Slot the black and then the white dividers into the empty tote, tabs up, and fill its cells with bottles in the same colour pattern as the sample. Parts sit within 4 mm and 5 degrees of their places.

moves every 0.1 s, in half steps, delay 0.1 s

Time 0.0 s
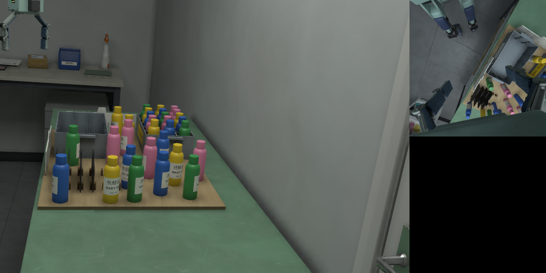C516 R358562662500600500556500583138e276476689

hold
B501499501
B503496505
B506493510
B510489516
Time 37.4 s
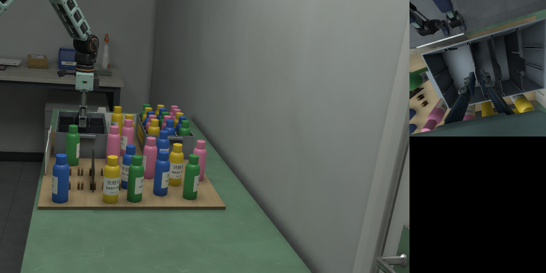C516 R402625687499600500477500597016e372495630

hold
hold
R500498500
R500488500
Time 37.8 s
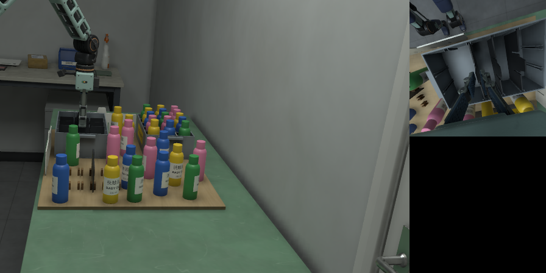C516 R402625687499600500477500597016e372495630

R500472500
R502454492500504500500
R507438477500512500500
R513438461500522500508
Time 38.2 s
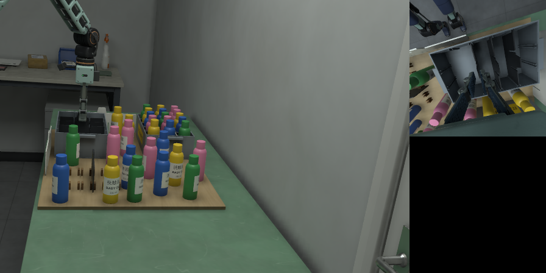C516 R403617686499600500479500598016e369493628

R520454445500532500500
R524472436500536500500
R523482434500536500500
R522488437498536501500
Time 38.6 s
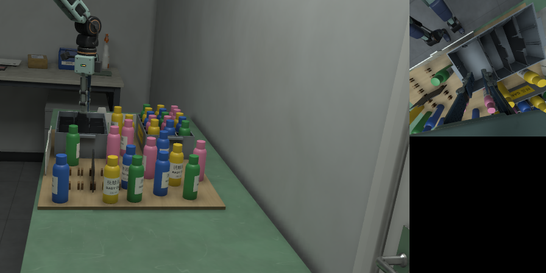C516 R407608674500600501503499600024e361486621

R521492435498538501500
R523494434500538500500
R524496436500536500500
R524498436500538500500
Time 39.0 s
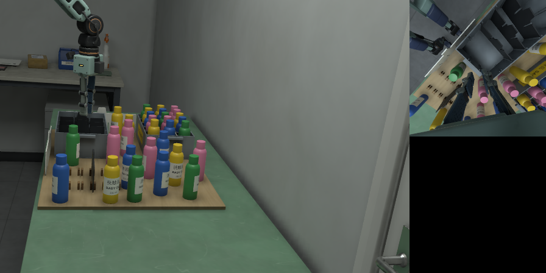C516 R411606659499600501532499595024e356483616

R524498436500536500500
R522500437500536500500
R523502434500538500500
R522502437500536500500
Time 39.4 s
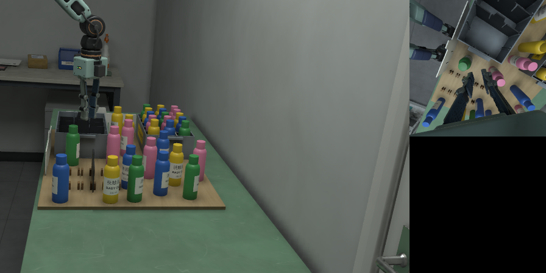C516 R416606645499600502557499582024e355482612

R522500437499536498500
R522502437499536498500
R524504436500536500500
R525504435500536500500
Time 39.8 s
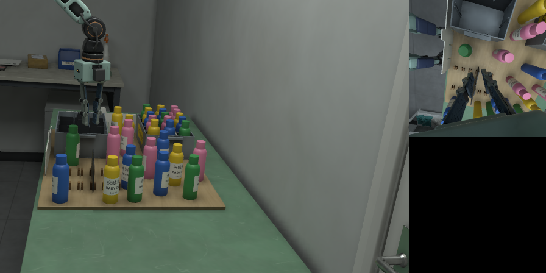C516 R421606631500600502578499563024e354482609

R524506436500538500500
R520510438500536500500
R522512437499534498500e516508481
R520516445499532498500
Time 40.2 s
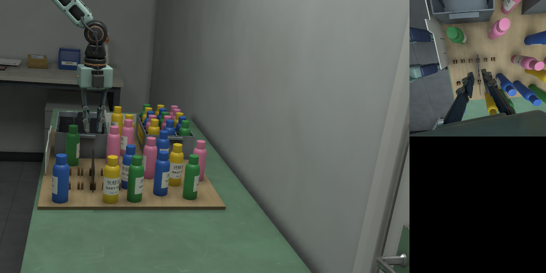C516 R426608617501600502592499539024e357483606

R514524458500524500500
R509528473500516500500
R504524488
R501516497
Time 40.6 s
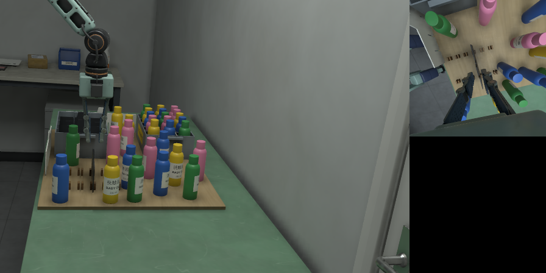C516 R429613609501600502597498523024e361485603

R498510501
hold
R500502500
hold
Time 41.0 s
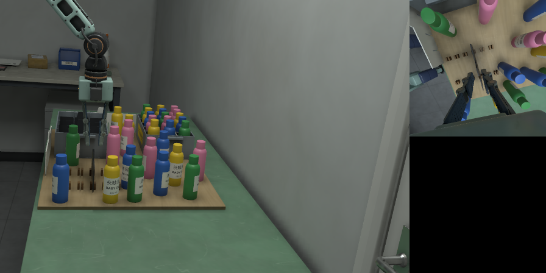C516 R429615609501600502597498523024e362486603

hold
R500512500498500501500
R500526500498500504500
R501536502
R501538502
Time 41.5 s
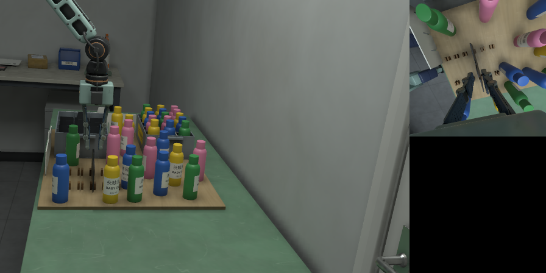C516 R429619608500600501597500523024e365487603

R498530501
R499520498
R500512500
R500506500
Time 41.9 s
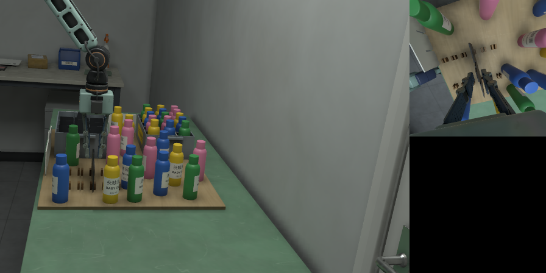C516 R429625609500600501597500523024e369490603

hold
R500500500500502500500
R500500500500502500476
hold
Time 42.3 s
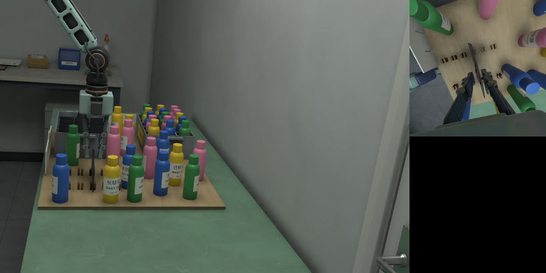C516 R429625609500600501597500523024e369490603

hold
hold
hold
hold
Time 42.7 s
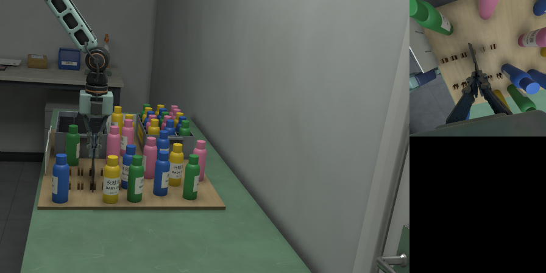C516 R429625609500600501597500522002e369490603

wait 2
R500480500
R498458501500498500500
R498434504500496500500
R496416509500494500500
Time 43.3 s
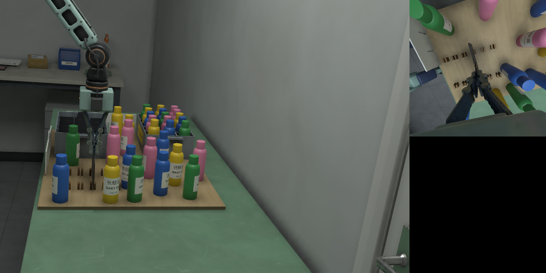C516 R429621609500600501597500523002e367488603

R493404519498488501500
R490404530498480501500
R486414542501472502500
R483428548501466502500
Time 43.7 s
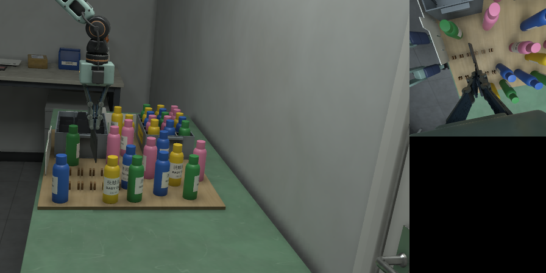C516 R427601613500600500595500532002e354482606

R483448553498462501500
R482466554498462501500
R482482554501464502500
R481488552501464502500
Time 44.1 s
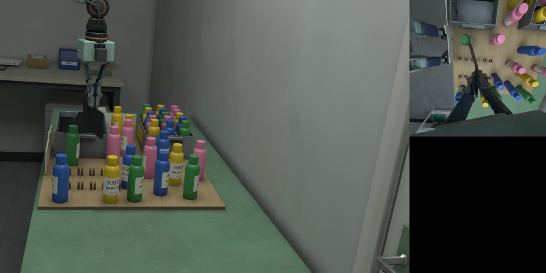C516 R424589624500600499583501556002e347479608

R482494551500464500500
R481498552500464500500
R481500552500464500500
R481500552501464502500
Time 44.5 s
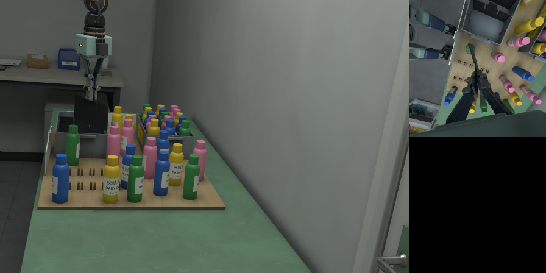C516 R420587636500600499564501577002e345478610

R481502552501464502500
R481502552500464500500
R479502550500464500500e507502503
R481504552500464500500
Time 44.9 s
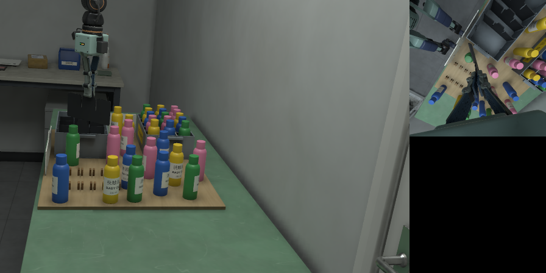C516 R415587647499600499540501592002e345479612

R481506549501464502500
R479508553501464502500
R479510553500464500500
R481512552502464499500
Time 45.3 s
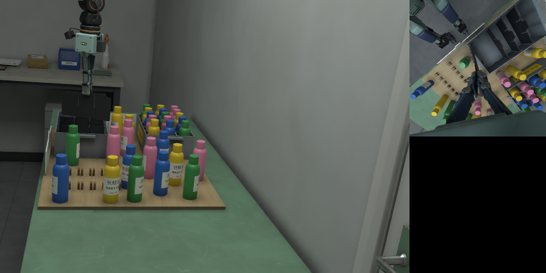C516 R411589659499600499513501599002e347479614

R481518549502464499500
R480526548500466500500
R484534538500474500500
R488540526501482502500
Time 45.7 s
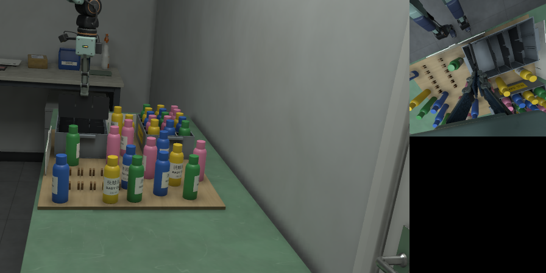C516 R407593670500600499485501599002e351481617

R496532512
R499520503502498499500
R500512500
R499508498
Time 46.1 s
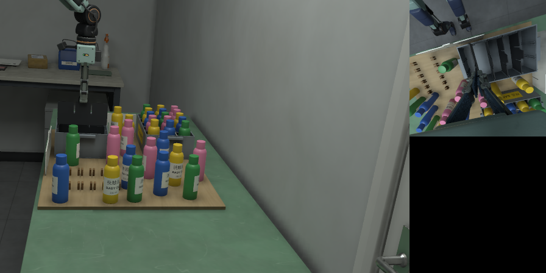C516 R405600673499600499477501597002e355483619

hold
hold
R500500500
hold
R500500500498500501500
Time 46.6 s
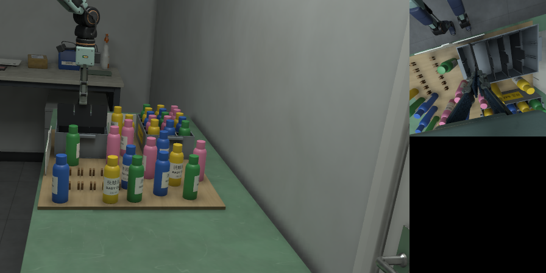C516 R405601673500600499477501597002e355483619

hold
hold
R501506502
R501512502503500501500
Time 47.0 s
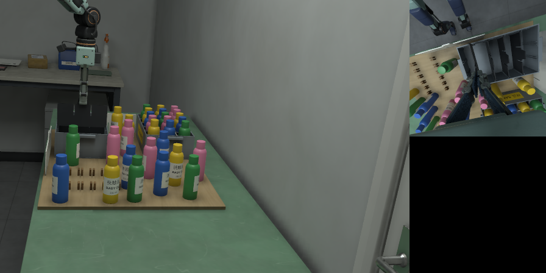C516 R405601673499600499477501597002e356483619

R500518500
R499524498
R500530500
R500538500
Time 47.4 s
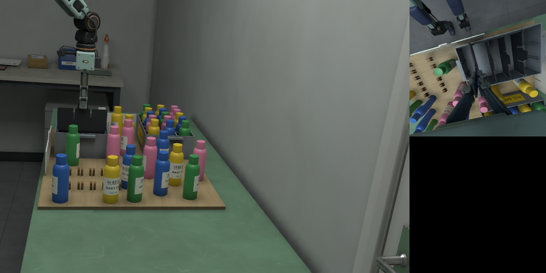C516 R405606673499600500477500597002e358484620

R500552500
R500560500
R501558502
R500550500
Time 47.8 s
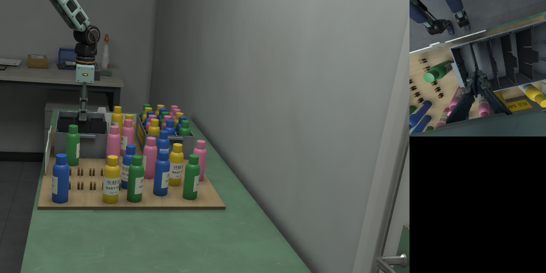C516 R405617673499600500477500597002e364488622

R500536500
R500522500
R500510500
R500504500
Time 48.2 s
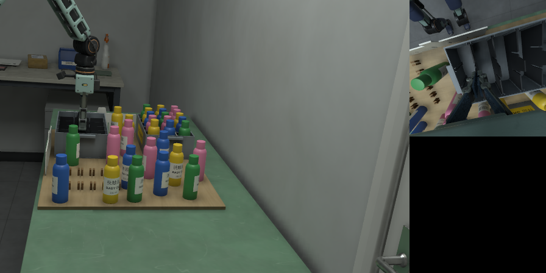C516 R405624673499600500477500597002e368491625

R500504500
hold
hold
R500500500
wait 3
R500500500500500500510
R500502500
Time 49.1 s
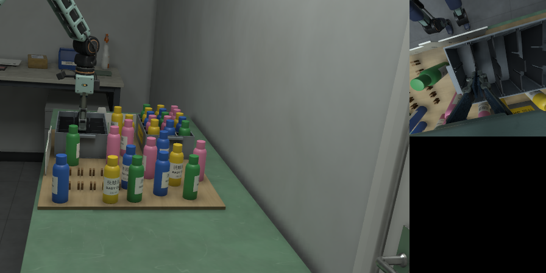C516 R405624673499600500477500597002e368491625

hold
hold
hold
R500498500
R500492500
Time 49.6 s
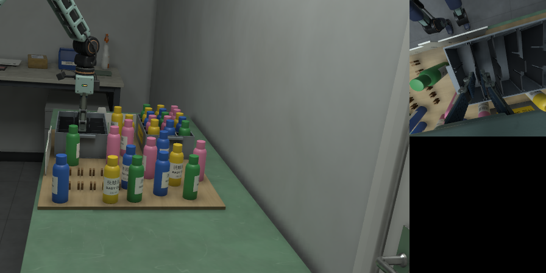C516 R405625673499600500477500597016e368491625

R500478500
R499458498500498500500
R496438493500490500500
R492432486500480500508
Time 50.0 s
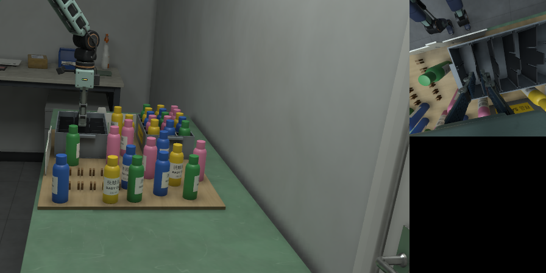C516 R405620673499600500477500597016e366489623

R486450481500470500500
R485472479498464501500
R484484477498464501500
R484490477498464501500
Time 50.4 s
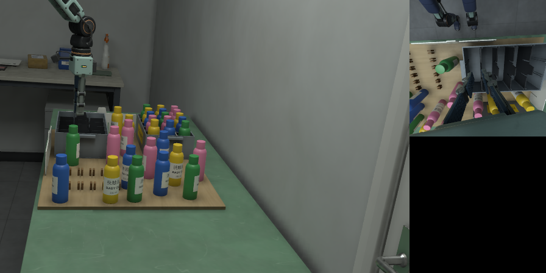C516 R402608669499600499453500589024e357484618

R484494477500464500500
R484498477500462500500
R482500476500462500500
R484500477498464501500
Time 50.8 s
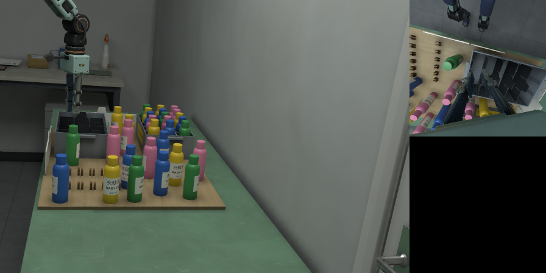C516 R398607664500600500430500572024e353481614

R484502477498464501500
R484502477500464500500
R485500476500464500500
R484502477500464500500
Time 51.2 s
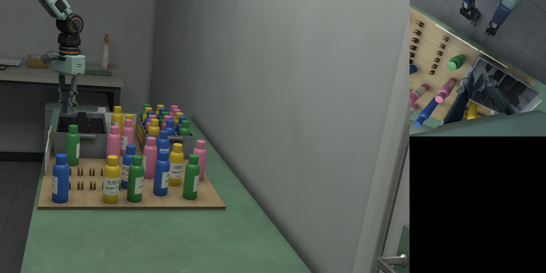C516 R394607659500600499413500550024e348480612

R484504477500462500500
R484502477498464501500
R482502476498464501500
R482504476500462500500
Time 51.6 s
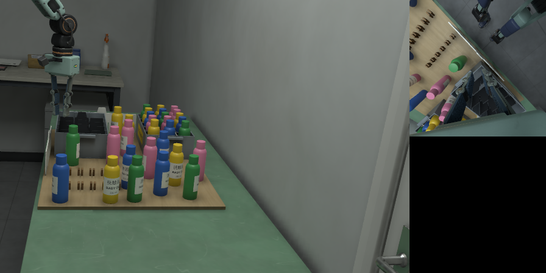C516 R391607654500600499403500524024e344478610

R481506477500462500500e484496489
R484508477500464500500
R485510476498466501500
R485512479498468501500
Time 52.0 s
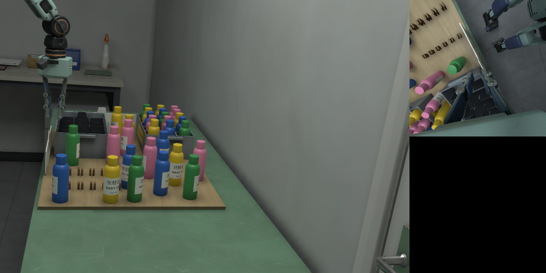C516 R387609649500600500400500499024e340477608

R486516485500474500500
R491520489500482500500
R497522495500490500500
R500518500
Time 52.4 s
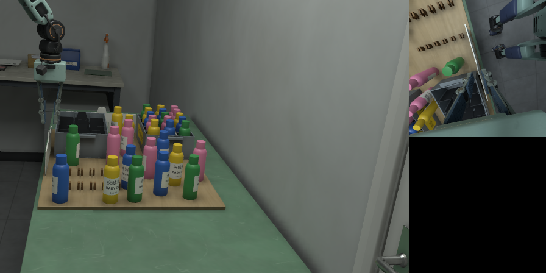C516 R384613646500600499402500478024e340477608

R500510500
R500506500
hold
hold
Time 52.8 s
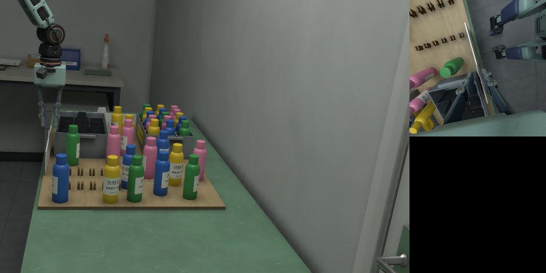C516 R384615646500600499403500477024e343478607

hold
R500512500
R498528501501502502500
R499536503
